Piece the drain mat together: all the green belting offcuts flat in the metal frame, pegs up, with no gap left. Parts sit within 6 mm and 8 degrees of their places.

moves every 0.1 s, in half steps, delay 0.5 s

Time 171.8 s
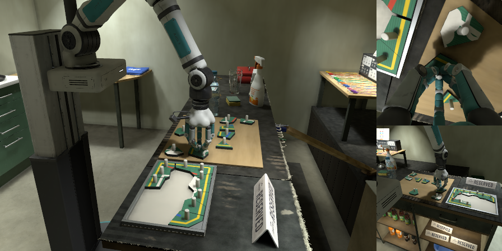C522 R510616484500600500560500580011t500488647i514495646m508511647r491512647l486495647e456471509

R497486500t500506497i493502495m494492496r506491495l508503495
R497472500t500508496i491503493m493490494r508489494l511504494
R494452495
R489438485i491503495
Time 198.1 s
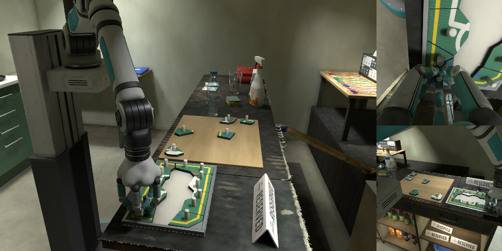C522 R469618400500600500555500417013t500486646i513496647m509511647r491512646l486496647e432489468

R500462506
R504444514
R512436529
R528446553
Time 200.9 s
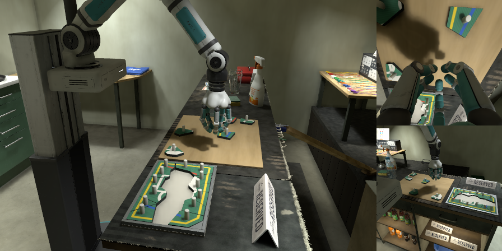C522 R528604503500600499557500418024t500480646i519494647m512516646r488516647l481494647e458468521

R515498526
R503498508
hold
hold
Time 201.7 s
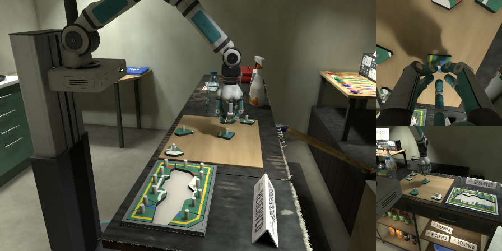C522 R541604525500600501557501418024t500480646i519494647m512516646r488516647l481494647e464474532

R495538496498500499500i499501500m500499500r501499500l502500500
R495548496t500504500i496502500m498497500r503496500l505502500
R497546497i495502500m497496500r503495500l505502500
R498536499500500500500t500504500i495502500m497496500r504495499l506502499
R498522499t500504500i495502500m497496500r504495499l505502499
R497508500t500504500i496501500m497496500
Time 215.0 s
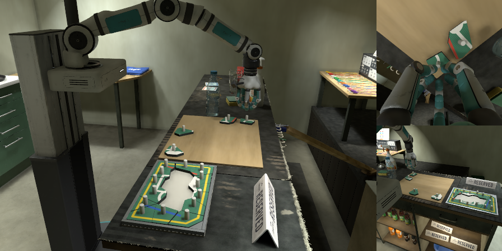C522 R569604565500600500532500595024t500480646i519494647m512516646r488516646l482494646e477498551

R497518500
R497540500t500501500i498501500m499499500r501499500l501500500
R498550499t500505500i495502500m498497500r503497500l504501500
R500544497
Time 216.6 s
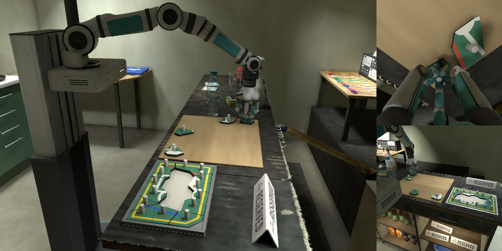C522 R569617565500600500532500595007t500489645i510497646m507509645r493510645l489496645e479506551

R459458425502540501500
R450478408502552501500
R447490403500558500500
R445496402500558500500
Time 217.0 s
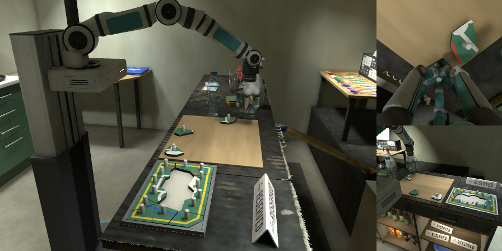C522 R568609564500600500534500594007t500489645i510497646m507510645r493510645l489496645e478501551

R446498400500560500500t500512493m490487490r511485488l517505489
R446498400499560502500i482506487
R446498400499560502500
R445498402500558500500
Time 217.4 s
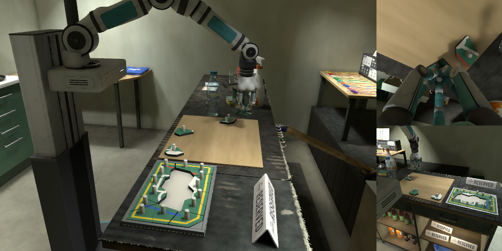C522 R560602547500600500562500579007t500489645i510497646m507510645r493510645l489496645e473487544

R445498402500558500500
R446498400500560500500
R446498400499560502500
R448498402499560502500t500511493i483506488m491487491r510486489l516505490
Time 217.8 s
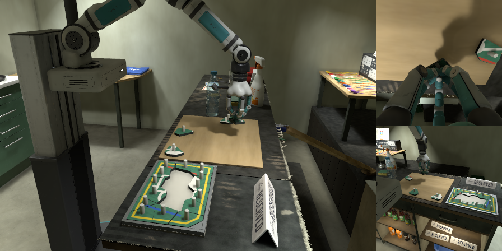C522 R549602526500600500590500544007t500489645i510497646m507510645r493510645l489496645e468478534

R447498403500558500500
R445498402500558500500
R446498400500560500500
R448498402499560502500
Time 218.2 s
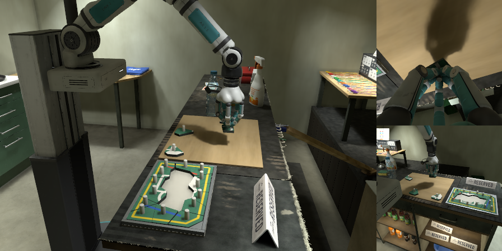C522 R538602504500600500600500500007t500489645i510497646m507510645r493510645l489496645e463473523

R447498403499558502500
R447498403500558500500
R447498403500560500500
R447498403499560502500
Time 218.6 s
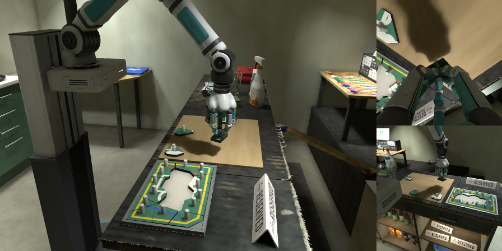C522 R525602480500600501588500452007t500489645i510497646m507510645r493510645l489496645e456470511

R447498403499560502500
R447498403497558500500
R447498403498558499500
R445498405500560500500
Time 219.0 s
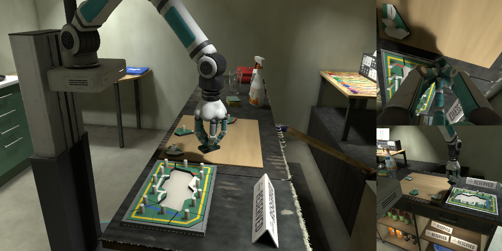C522 R514602459500600501558501418007t500489645i510497646m507510645r493510645l489496645e451471500

R447498403499558502500
R448504404499552502500
R451512410500542500500t500513492i481506487m490486489r511484487l518505488
R458528426498528499500t500511493i483505489m491488491r510486489l516504490
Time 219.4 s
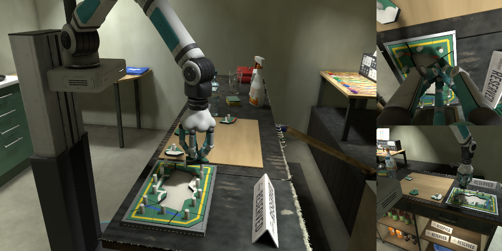C522 R503602438500600500517500401007t500489645i510497646m507510645r493510645l489496645e446473490

R468542448497514500500
R484544476t500512493i482506488m490487490r511485488l517505489
R494534495t500511493i483506489m491488491r510486489l516505490
R499516502
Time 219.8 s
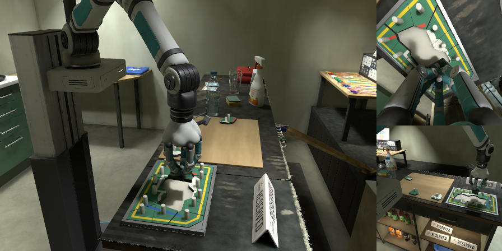C522 R492603417500600501478501402007t500489645i510497646m507510645r493510645l489496645e441480480

hold
hold
hold
hold
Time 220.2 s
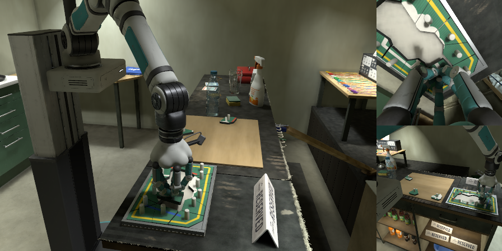C522 R488612409500600500472500404007t500489645i510497646m507510645r493510645l489496645e441487474

hold
R499496504
R499496507
hold
R499498504
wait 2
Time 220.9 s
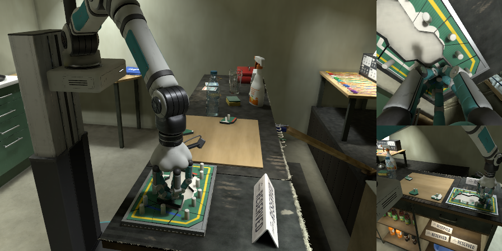C522 R488613409500600500472500404007t500489645i510497646m507510645r493510645l489496645e441488474

R497504503
R497512503
R497514503500502500500
R499512502
R499510502
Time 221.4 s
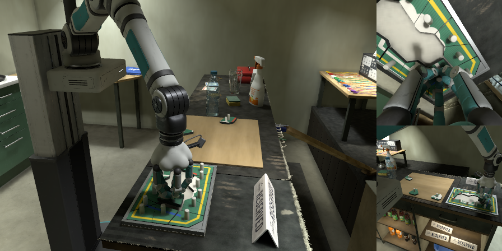C522 R489613410500600500472500404007t500489645i510497646m507510645r493510645l489496645e441487474

R497508500
R497504500
hold
hold
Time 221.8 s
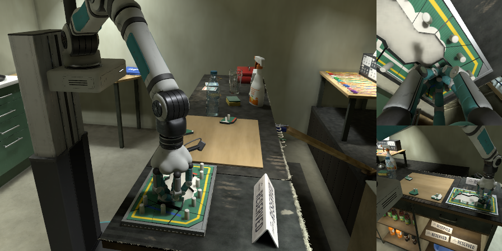C522 R489616410500600500471500404007t500489645i510497646m507510645r493510645l489496645e441489474

Rt500508495i486504491m493491493r508489492l512503492
Rt500503499i495501498m498497498r503496498l504501498
Rt500499500i501500500m500501500r500501500l499500500
hold
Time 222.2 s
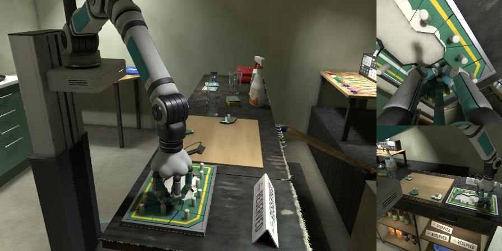C522 R488618409500600500471500404007t500489645i510497646m507510645r493510645l489496645e442490473

Rt500499499m500500499r500500499
Ri501500499m501500499r500500499l500500499
Rt500497500i503499500m502502500r498502500l498499500
Rt500494500i507498500m504505500r497505500l494498500
Rt500494501i507498500m504505501r496505501l494498501
Ri505498500m502503501r498503501l496499501
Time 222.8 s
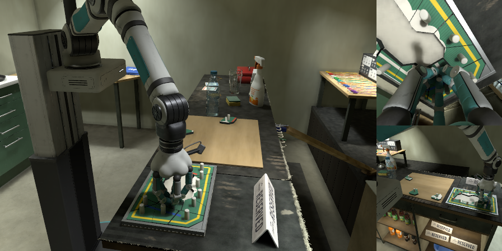C522 R488618409500600500471500404011t500487646i512496646m508511645r492511646l487496646e442490473

hold
hold
hold
hold
R497496503
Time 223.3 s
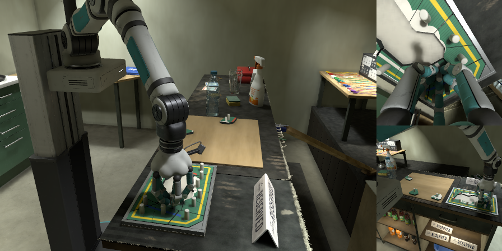C522 R488618409500600500471500404022t500481646i518494646m511515645r489515646l482494646e442490473

R497486503
R499472504
R498452509
R497440519
R497442543
R496456571501498498500
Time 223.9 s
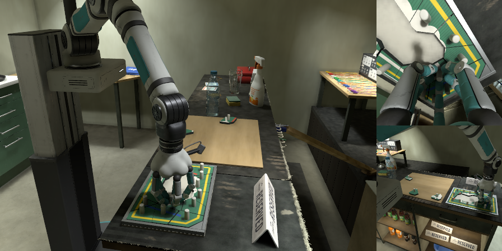C522 R488617409500600500471500404023t500481646i519494646m511516646r488516647l481494646e441490473

R498474591
R497488601500496500500
R494498604
R494500604
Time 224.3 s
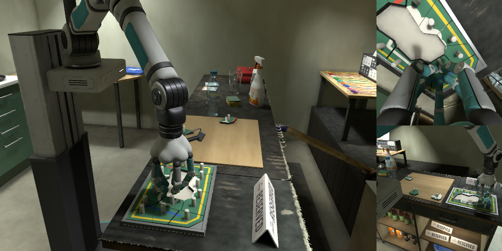C522 R488606414500600500471500404023t500481646i519494646m511516646r488516647l481494646e440480478

R496500602502498501500
R496500602502496501500
R497502604
R496502605501498498500
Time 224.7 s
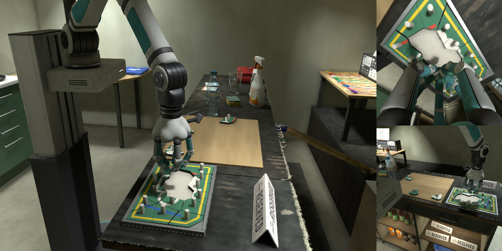C522 R488603434500600500473500404023t500481646i519494646m511516646r488516647l481494646e439469489

R494500604501498498500
R494500601500496500500
R495500594
R497500582
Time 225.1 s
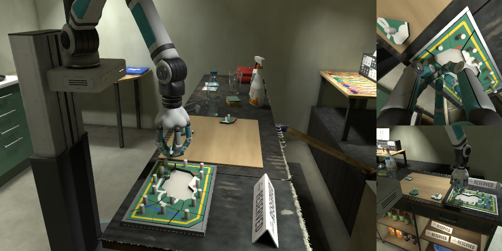C522 R487603456500600500475500403023t500481646i519494646m511516646r488516647l481494646e439461499

R496500560503498500500
R497500537
hold
R497498503
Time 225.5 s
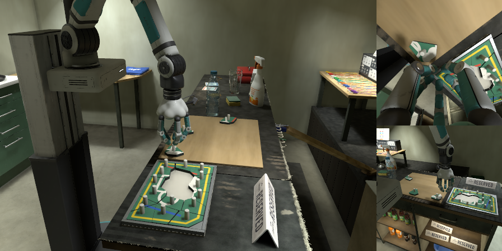C522 R486604478500600499477499403023t500481646i519494646m511516646r488516647l481494646e439456509

R497498500
hold
hold
hold
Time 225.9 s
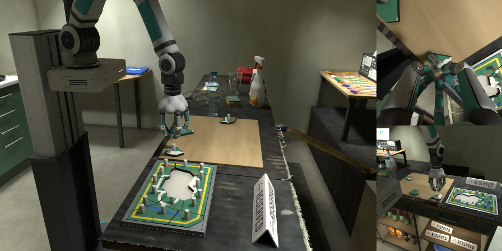C522 R486604487500600500478500402023t500481646i519494646m511516646r488516647l481494646e439455513

R498500499
R498500496
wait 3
R497520500
R499542502t500501500r501499500l501500500
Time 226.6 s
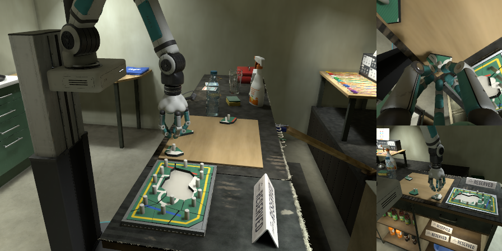C522 R486604487500600500478500402023t500481646i519494646m511516646r488516647l481494646e439455513

R499550502t500504500i496501500m498497500r503496500l504501500
R497546500498500499500i493502500
R497532500t500504500i496501500m498497500r503496500l505502500
R497518500t500504500i496502500m498496500r503496500l505502500
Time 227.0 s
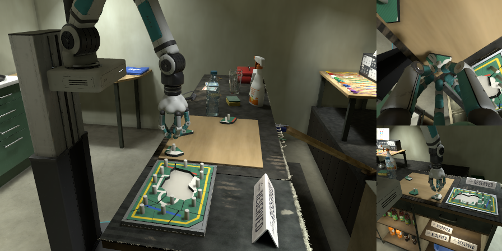C522 R486606487500600500478500402023t500481646i519494646m511516646r488516647l481494646e440456512

R497508500t500504500i496502500m498497500
R497502500t500500499i500501500m500499500r501499499l501500499
Rt500507496i490503494m494492494r507491493l511503493
Rt500514491i480506486m488484487r513482485l521507486
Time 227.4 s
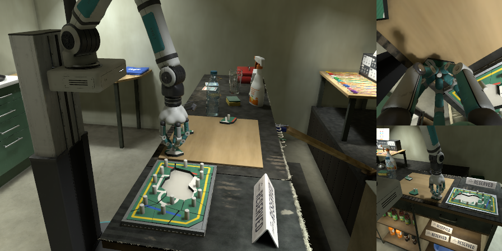C522 R486616487500600500478500402016t500484646i515495646m510513646r491512647l485495647e446462509

Rt500521486i472509478m482476478r518475477l528510478
R497486500t500523483i468510472m480473473r520472471l532511472
R498472499i468510473m481474474r520473472l531510473
R500454494500496500500t500522484i469510474r519473473l530510474
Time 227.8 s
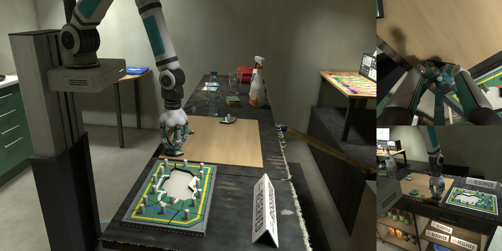C522 R486617487500600500478500402011t500487646i513496647m509511646r492511647l488496646e447462509

R499440486500490500500
R502444462500476500500t500523484i468510473r520472472l531510473
R506458436500458500500
R508474417500442500500
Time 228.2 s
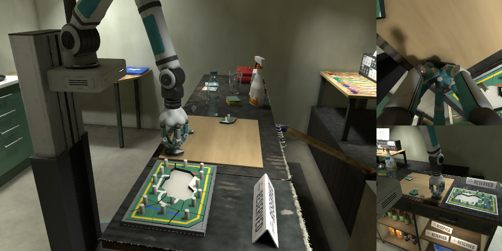C522 R486614487500600500478500402006t500489644i511496645m507509645r494508645l491497645e445461510

R509486407500432500500
R509496404500426500500t500522484i469510474m481475475r519473473l530510474
R509498404499424502500i470510475m482475476r519474474l530510475
R509498404499426502500
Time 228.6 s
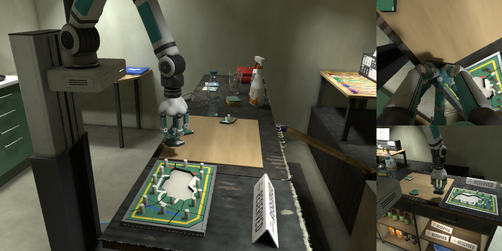C522 R487603479500600500496500400006t500489645i511496645m507509645r494508645l491497645e439456510

R508498406498426499500t500521485i471510476m482476477r518474475l529509476
R508498406498426499500
R508498406498428499500
R509506407498438499500
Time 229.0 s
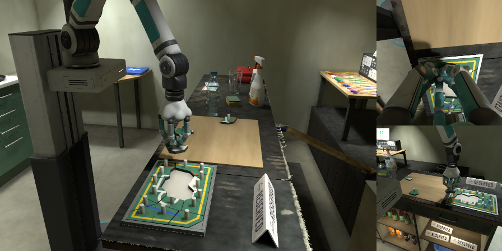C522 R489602462500600501541501409006t500489645i511496645m507509645r494508645l491497645e439459503

R508516412499454502500
R507532432499472502500
R504544453498488499500
R501540480
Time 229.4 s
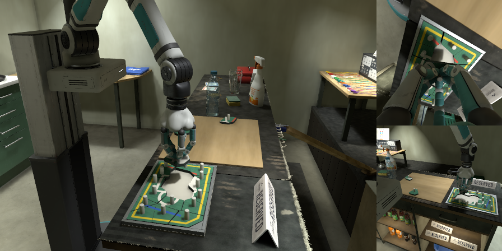C522 R492602438500600500586500449006t500489645i511497645m507509645r494509645l491497645e440468491

R498528496
R497512503
hold
hold
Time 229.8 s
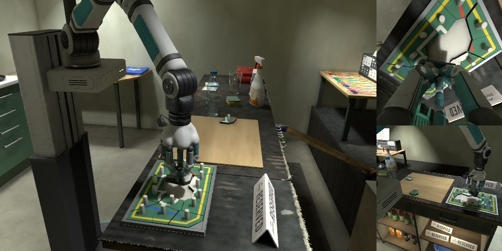C522 R494609422500600501596500471006t500489645i511497645m507509645r494509645l491497645e443480481

hold
Ri472510477m483477478l528509477
R499498504
R499496504
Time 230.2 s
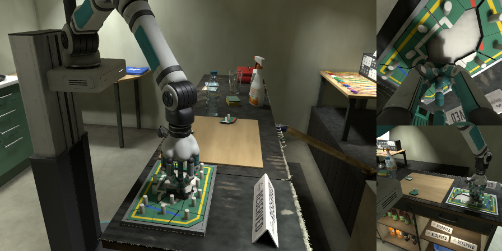C522 R494613421500600500596500471006t500489645i511497645m507509645r494509645l491497645e444483480

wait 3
R497506503
R496514502500502500500
R497516500
R499512502
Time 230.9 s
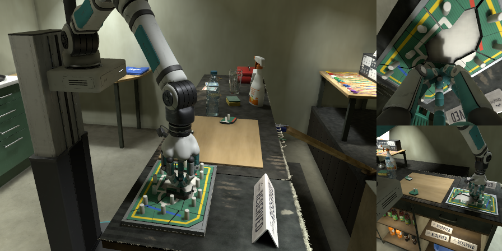C522 R494613422500600500596500471006t500489645i511497645m507509645r494509645l491497645e444482480

R499510502
R500508503
R499504502
R499502502
hold
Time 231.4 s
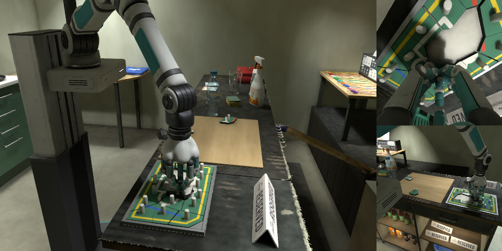C522 R494615422500600500595500470006t500489645i511497645m507509645r494509645l491497645e444484479

hold
Rt500516490i478508484m486482485r514480483l522507484
Rt500506496i492503495m495493495r505493495l508503495
Rt500499500i501500500m501500500r500501500l499500500
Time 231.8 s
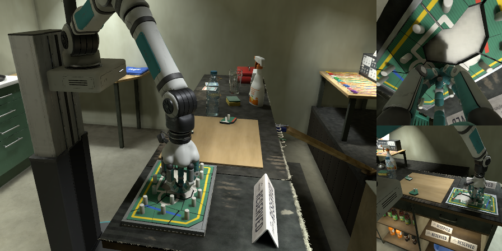C522 R494618422500600500595500470006t500489645i511497645m507509645r494509645l491497645e445486479

hold
Rt500499500m500500499r500500499
Ri500500499m500500499r500500499l500500499
Rt500498499i502499499m501502499r499502499l498499499
Rt500496499i504499499m502503499r498503499l496499499
Ri504499500m502503500r497503500l496499500
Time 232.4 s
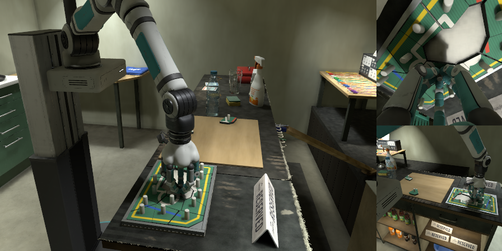C522 R494618422500600500595500470010t500487645i513496646m509511645r493510646l489496646e445486479

Rt500497501i502499501r497503501l496499501
Rt500498502i502499502m501502502r498503502l497499502
Rt500498502m501502502l497499502
Rt500498501r499502501
R499496502i501500500
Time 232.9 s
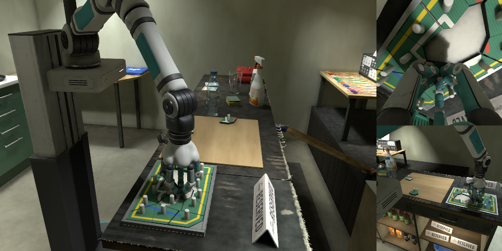C522 R494618422500600500595500470016t500484644i516495644m510513644r491513645l486495644e445486479

R499494502r499501500
R497484503l499500500
R498470506m500501500
R498448511500498500500
R499436526500496500500
R500442555500492500500
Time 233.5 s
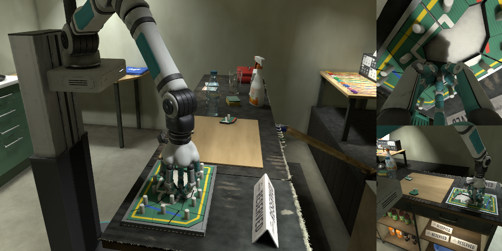C522 R494618422500600500595500470023t500481646i518494646m511515646r489516647l482494647e445486479

R499460587500488500500
R499478605500484500500
R501492612500480500500
R501500612502478501500
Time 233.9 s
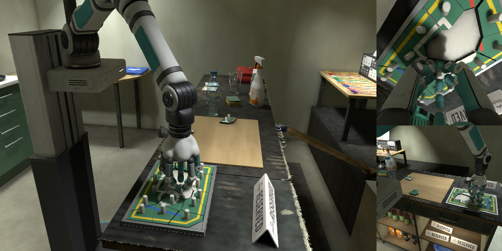C522 R494610423500600500596500471023t500480646i519494646m511516646r489516646l481494647e443479482

R499500611502480501500
R499500611500480500500
R501500612500480500500
R501500612502478501500
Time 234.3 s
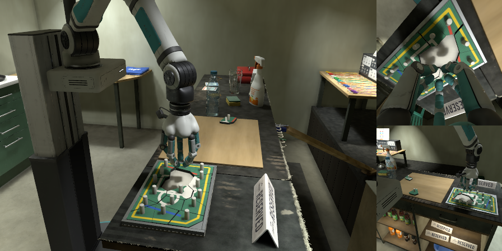C522 R494603442500600499598499481024t500480646i519494646m511516646r489516646l481494647e442467494

R499500611503478500500
R499500611501480498500
R499500611501480498500
R499500611500480500500
